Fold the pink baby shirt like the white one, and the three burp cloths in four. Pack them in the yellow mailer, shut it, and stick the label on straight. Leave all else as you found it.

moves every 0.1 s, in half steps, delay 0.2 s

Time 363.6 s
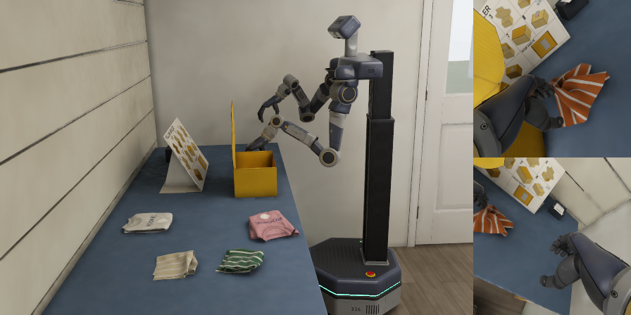C516 R543631864495600500400495500060t515509624i521584625m504584625r487585622l472586610e603633914 L519668795497600500600503497054t515488625i521419626m504419626r488418621l472416609e607655759

L500530500500496500500
L499530498500496500500
L502524499
L502516499
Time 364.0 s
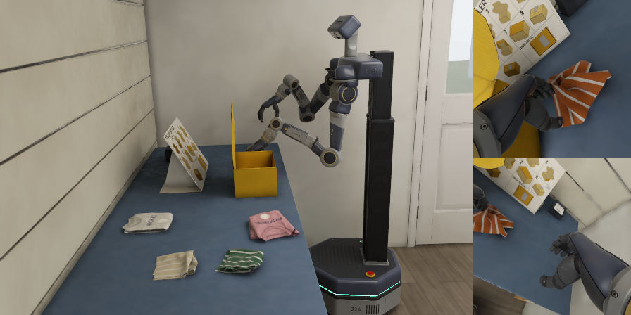C516 R543631864495600500400495500060t515509624i521584625m504584625r487585622l472586610e603633914 L519673795498600500600502500054t515488625i521419626m504419626r488418621l472416609e609656760

L502512499
L502510499
hold
Lt500497500i500502500m500502500r500503500l500502500
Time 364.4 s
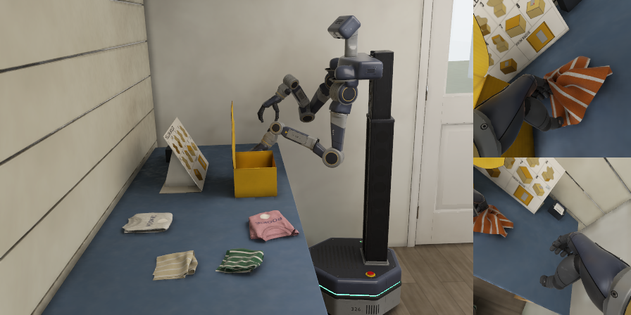C516 R543631864495600500400495500060t515509624i521584625m504584625r487585622l472586610e603633914 L519677795498600500600502501054t515488625i521419626m504419626r488418621l472416609e611656760

L499504498t501495500r500507500l500506500
L497504499t501490499i500505499m500503499l500506500
L496504499t501486498i500507499m500504499r500505500l500505500
L496504499t501487498i500507499m500504499r500503500l500503500
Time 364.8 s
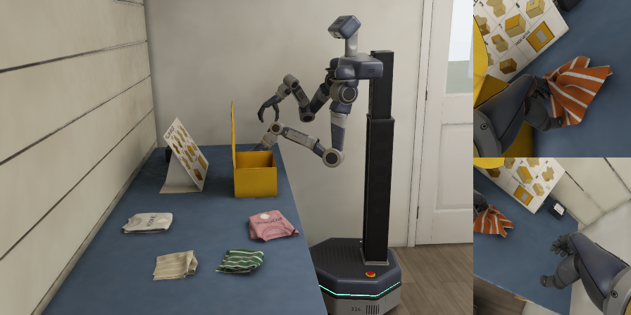C516 R543631864495600500400495500060t515509624i521584625m504584625r487585622l472586610e603633914 L519677795498600500600502501051t515487625i521420625m504420625r488422621l472420609e610656760

L496504499499500503500t501490499i500506500m500505500r500504500l500504500
L497502499t500493499i500505500m500505500r500505500l500505500
L497502499t500494500i500505500m500505500r500505500l500505500
L497502497t500494500i500505500m500505500r500505500l500505500
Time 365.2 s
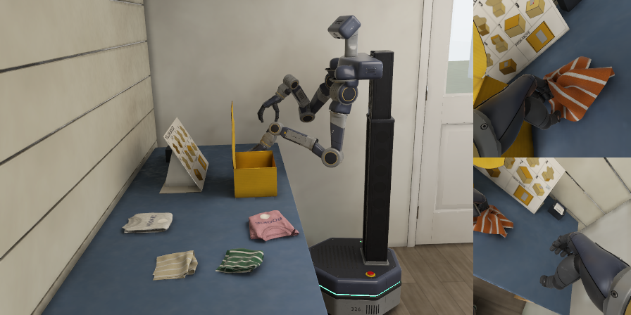C516 R543631864495600500400495500060t515509624i521584625m504584625r487585622l472586610e603633914 L518678795497600500600503501032t516474623i520428624m504425624r488426621l472424609e610656760

L497502499i500505500m500504500r500504500l500504500
L497502499501498502500t500495499i500505499m500504500r500504500l500504500
L497502499t500495499i500505499m500504500r500504500l500505500
L497502499m500504500r500504500
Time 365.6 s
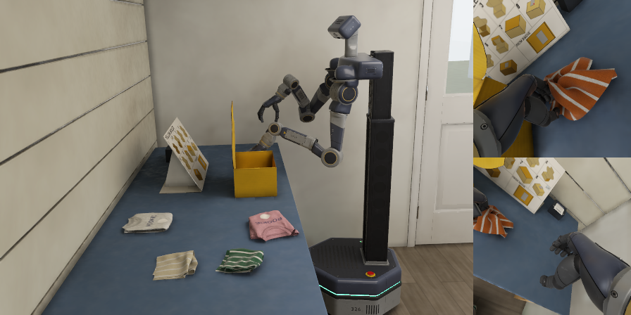C516 R543631864495600500400495500060t515509624i521584625m504584625r487585622l472586610e603633914 L516678795497600500600503501019t516467623i520434625m504432624r488433621l472431609e609656760

L496502499t501496499i500504500m500503500r500503500l500503500
L496502499t501496499m500503500r500503500l500502500
L497500499501500502500i500503500m500502500r500503500l500503500
L497500499t500497500i500502500m500502500
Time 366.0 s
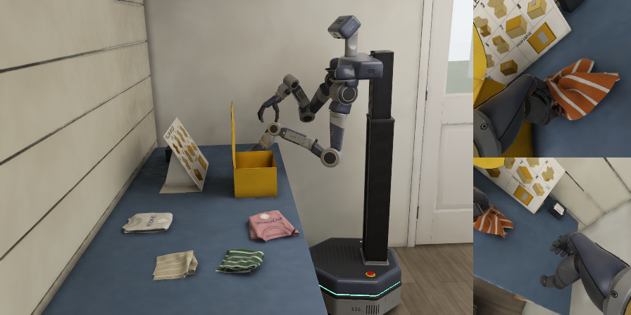C516 R543631864495600500400495500060t515509624i521584625m504584625r487585622l472586610e603633914 L515678795496600500600504501009t516462621i520439624m504437624r488438621l472436609e608656760

L497502499t500497500i500503500m500502500r500502500l500503500
L497502499501500502500r500502500
L497502499t501497499i500503499m500502500r500503500l500502500
L497502499499500503500t501496499m500502500l501502500
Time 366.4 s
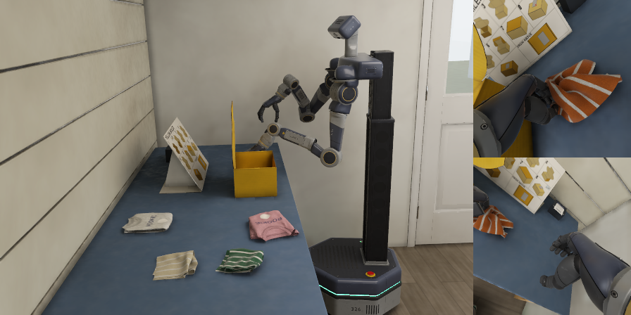C516 R543631864495600500400495500060t515509624i521584625m504584625r487585622l472586610e603633914 L514678795495600500600505501005t515460621i521441624m504439624r488440621l472438609e608656760

L497502499499500503500m500502500
L500502500501500502500
L502502499501500502500i500503500r500501500l500501500
Lm500501500
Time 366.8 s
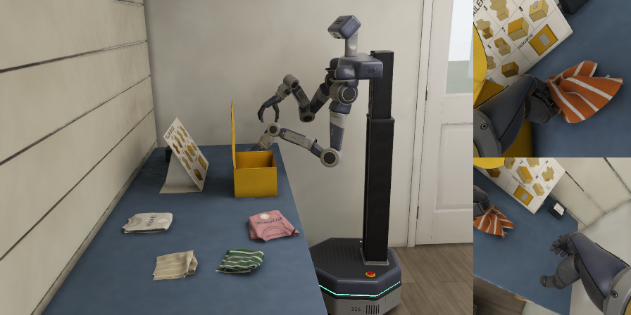C516 R543631864495600500400495500060t515509624i521584625m504584625r487585622l472586610e603633914 L513678795493600500600507501002t516458621i521442624m504441624r488443621l473441609e608656760

Lr500501500
Lt501496499i500504499m500502500r500501500l500501500
L502500499r500501500
Lr500501500l500501500
L502500499t501495499i500504499m500502499r500501500l500501500
L502498499
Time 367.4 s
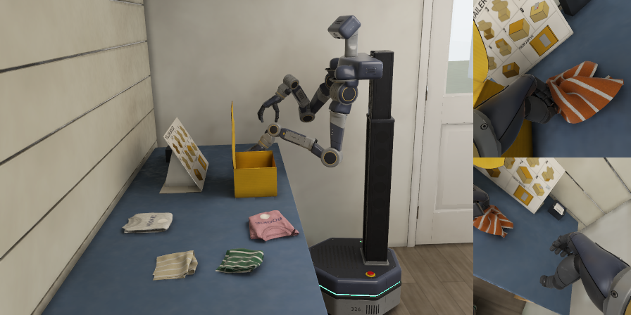C516 R543631864495600500400495500060t515509624i521584625m504584625r487585622l472586610e603633914 L513678795492600500600508501002t516459622i521442624m504442625r488445621l473443609e609656760

L502494499
L502492499t500495498i500505498m500503499r500501500l500501500
L504488499
L504484501
L504482501
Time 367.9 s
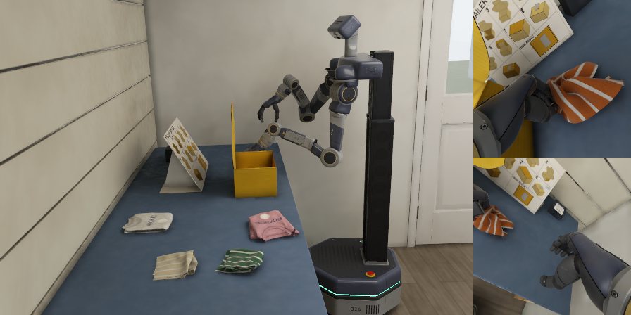C516 R543631864495600500400495500060t515509624i521584625m504584625r487585622l472586610e603633914 L513677795492600500600508501001t516458622i521442625m504442624r488446621l472444609e608656760

L506480500
L509474501
L512468504
L515466506e487496492
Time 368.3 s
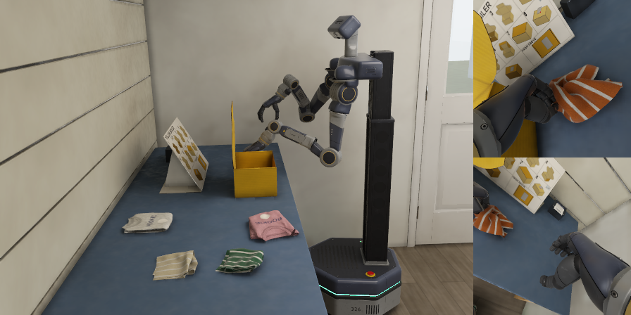C516 R543631864495600500400495500060t515509624i521584625m504584625r487585622l472586610e603633914 L514673795492600500600508501001t516458622i521442625m504443624r488446621l472444609e607656760

L515468506
L511480502
hold
L502498499
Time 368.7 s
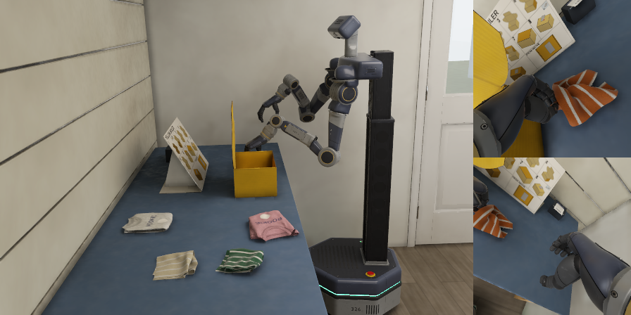C516 R543631864495600500400495500060t515509624i521584625m504584625r487585622l472586610e603633914 L517666796492600500600508501001t516458622i521442625m504443624r488446621l472444609e605655759

hold
hold
hold
L505480502501502502500
L510460503499502504500
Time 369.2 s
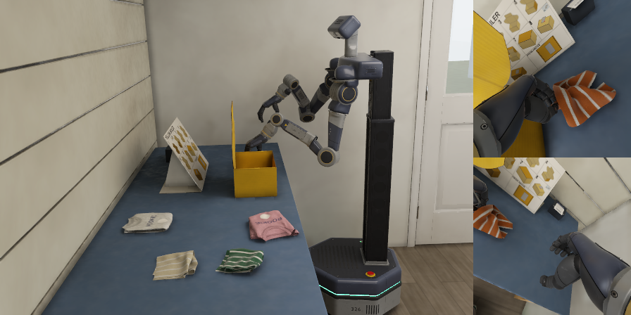C516 R543631864495600500400495500060t515509624i521584625m504584625r487585622l472586610e603633914 L517666796492600500600508501001t516458622i521442625m504443624r488446621l472444609e605655759

L512452504500502506500
L513452506500504506500
L511452507499504504500
L510452505501502504500
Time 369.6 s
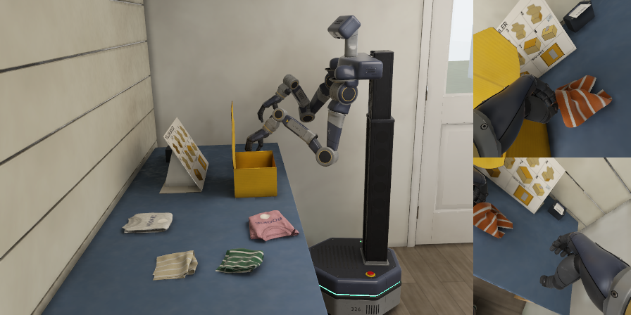C516 R543631864495600500400495500060t515509624i521584625m504584625r487585622l472586610e603633914 L519656797488599500599512499001t516458622i521442625m504443624r488446621l472444609e602654759

L510454505502502506500
L510454505500502506500
L511454507499504504500
L511452507499504504500
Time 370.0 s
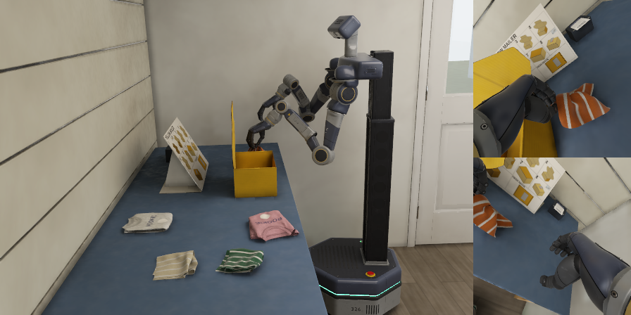C516 R543631864495600500400495500060t515509624i521584625m504584625r487585622l472586610e603633914 L521647798485599501599515498001t516458622i521442625m504443624r488446621l472444609e599653759

L511452507499502504500
L511454507501502504500
L511454507502502506500
L509452508500502506500
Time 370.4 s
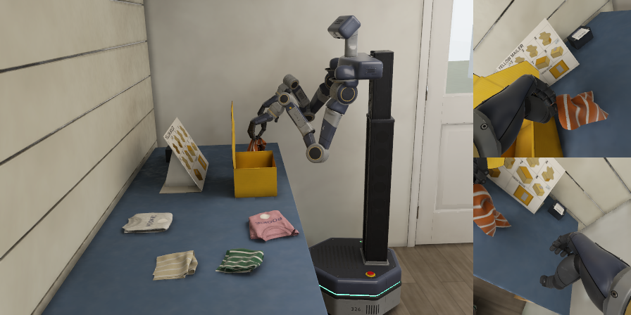C516 R543631864495600500400495500060t515509624i521584625m504584625r487585622l472586610e603633914 L523636800481598501598519495001t516458622i521442625m504443624r488446621l472444609e590650759

L509452508499504504500e458478500
L509454508499504504500e460476499
L509454508499502504500e461476505
L510452509502502506500e463476509
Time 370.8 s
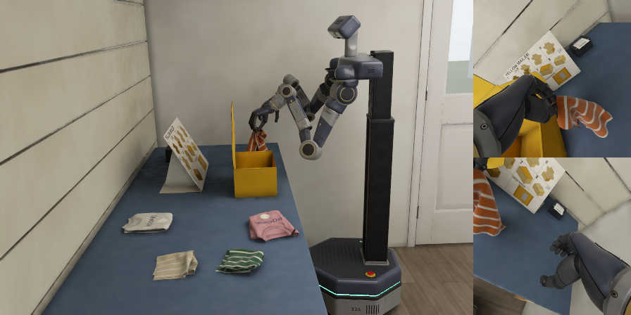C516 R543631864495600500400495500060t515509624i521584625m504584625r487585622l472586610e603633914 L524626802477597502597523493001t516458622i521442625m504443624r488446621l472444609e582645760

L510452509502502506500
L510454509499504504500
L510454509499504504500
L508450510502502506500e458462502
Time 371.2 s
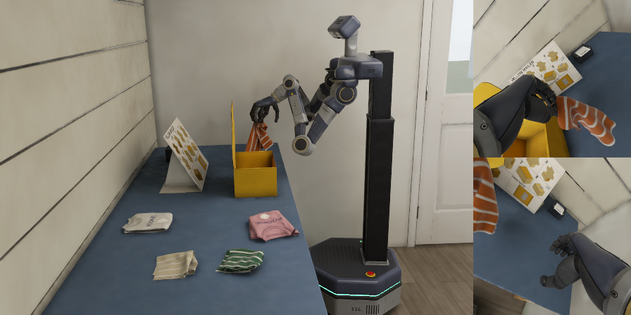C516 R543631864495600500400495500060t515509624i521584625m504584625r487585622l472586610e603633914 L526616804473596502596527491001t516458622i521442625m504443624r488446621l472444609e574640762

L508450512502502506500e434424442
L509458508499502504500e430396406
L506478498e460426433
Le489474474
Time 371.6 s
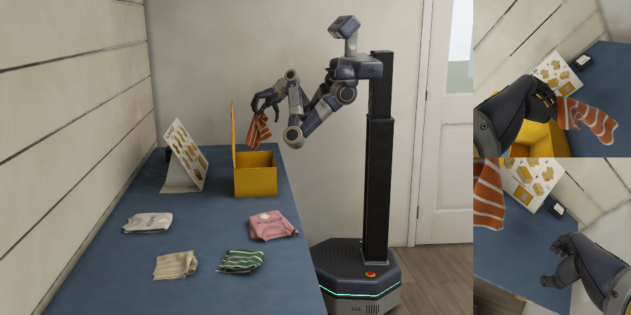C516 R543631864495600500400495500060t515509624i521584625m504584625r487585622l472586610e603633914 L527605807469595503594531490001t516458622i521442625m504443624r488446621l472444609e561624753

hold
hold
hold
hold
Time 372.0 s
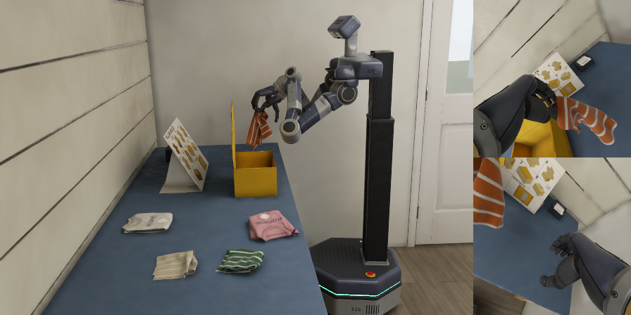C516 R543631864495600500400495500060t515509624i521584625m504584625r487585622l472586610e603633914 L527605807469595503595531490001t516458622i521442625m504443624r488446621l472444609e560621750

hold
hold
hold
hold
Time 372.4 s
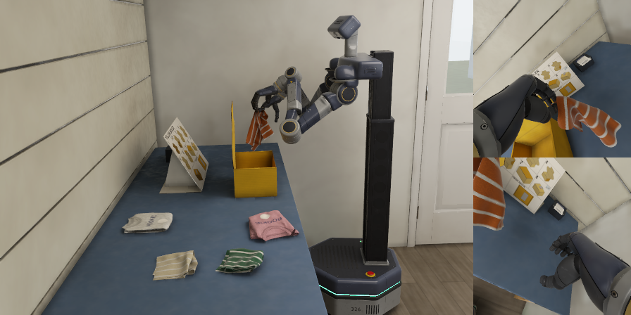C516 R543631864495600500400495500060t515509624i521584625m504584625r487585622l472586610e603633914 L527605807470595503595531489001t516458622i521442625m504443624r488446621l472444609e560621750

hold
hold
hold
hold
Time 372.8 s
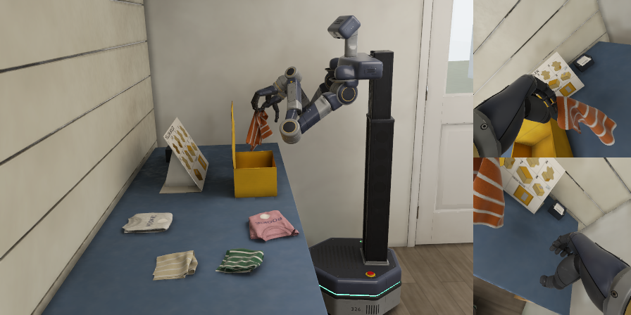C516 R543631864495600500400495500060t515509624i521584625m504584625r487585622l472586610e603633914 L527605807470595503595531489001t516458622i521442625m504443624r488446621l472444609e560621750

hold
hold
hold
hold
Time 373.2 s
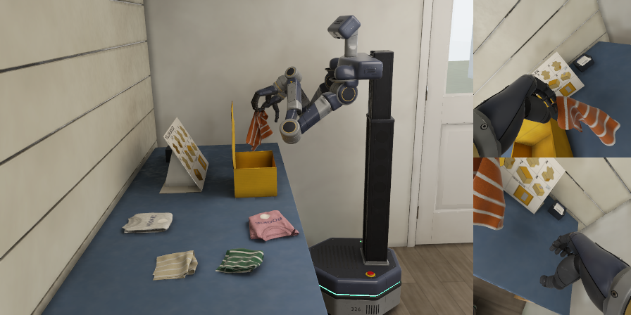C516 R543631864495600500400495500060t515509624i521584625m504584625r487585622l472586610e603633914 L527605807470595503595531489001t516458622i521442625m504443624r488446621l472444609e560621750

hold
hold
hold
hold
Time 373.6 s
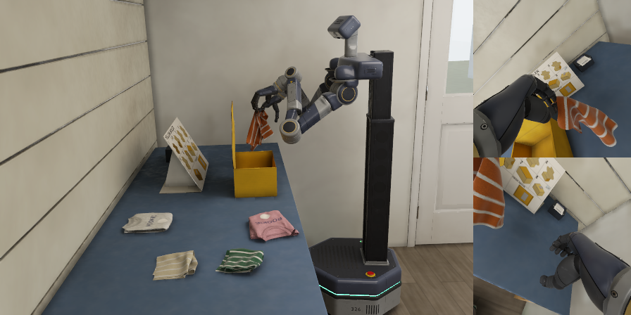C516 R543631864495600500400495500060t515509624i521584625m504584625r487585622l472586610e603633914 L527605807470595503595531489001t516458622i521442625m504443624r488446621l472444609e560621750

hold
hold
hold
hold
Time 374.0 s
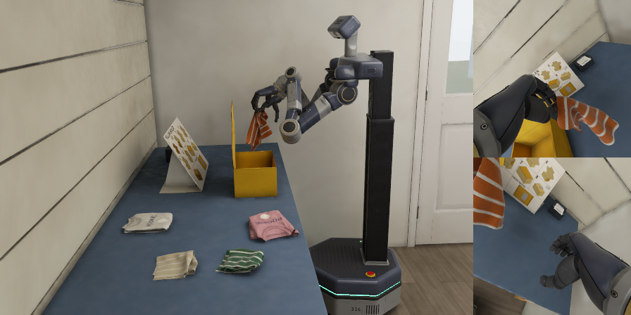C516 R543631864495600500400495500060t515509624i521584625m504584625r487585622l472586610e603633914 L527605807470595503595531489001t516458622i521442625m504443624r488446621l472444609e560621750

hold
hold
hold
hold
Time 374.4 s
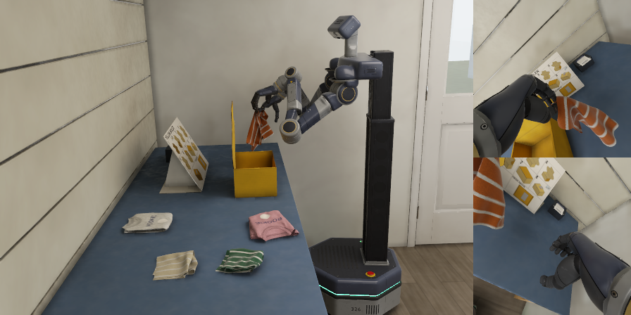C516 R543631864495600500400495500060t515509624i521584625m504584625r487585622l472586610e603633914 L527605807470595503595531489001t516458622i521442625m504443624r488446621l472444609e560621750

hold
hold
hold
hold
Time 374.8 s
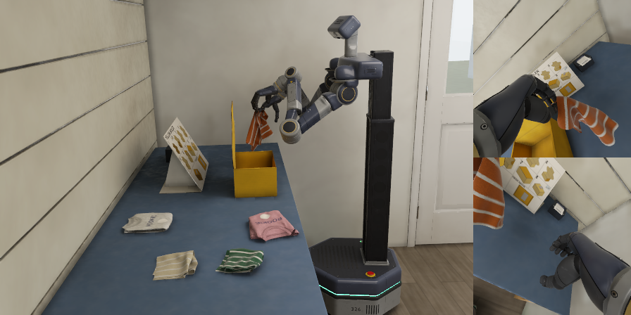C516 R543631864495600500400495500060t515509624i521584625m504584625r487585622l472586610e603633914 L527605807470595503595531489001t516458622i521442625m504443624r488446621l472444609e560621750

hold
hold
hold
hold
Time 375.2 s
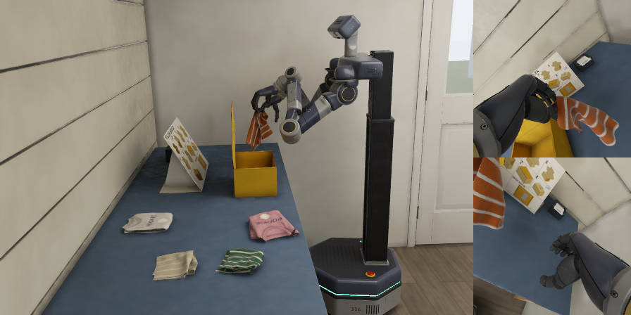C516 R543631864495600500400495500060t515509624i521584625m504584625r487585622l472586610e603633914 L527605807470595503595531489001t516458622i521442625m504443624r488446621l472444609e560621750

hold
hold
hold
hold
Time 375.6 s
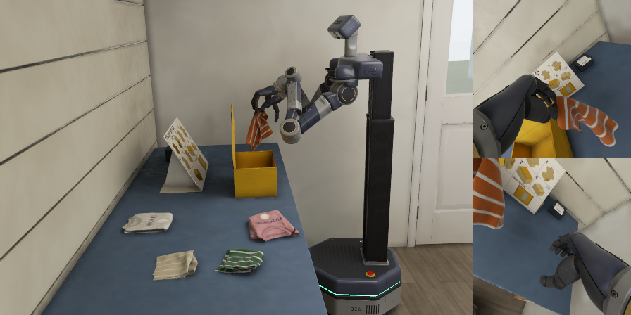C516 R543631864495600500400495500060t515509624i521584625m504584625r487585622l472586610e603633914 L527605807470595503595531489001t516458622i521442625m504443624r488446621l472444609e560621750

R502496499 L502494499
R502482499e500484500 L502482499e500484500
R502466499e500466500 L502466499e502468499
R502454499e498456501 L504454499e500458500
R504450499e494454500 L504450499e496454501
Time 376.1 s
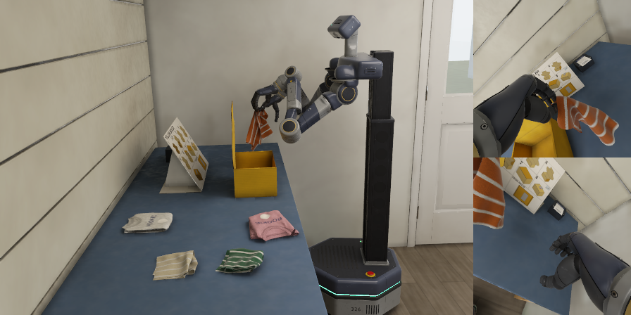C516 R543628864495600500400495500060t515509624i521584625m504584625r487585622l472586610e602629914 L527602807470595503595531489001t516458622i521442625m504443624r488446621l472444609e560617750

R502450499e494454500 L502450499e496454501
R502460499e502460499 L502460499e502462499
R502476499e510472499 L502476499e509476495
hold
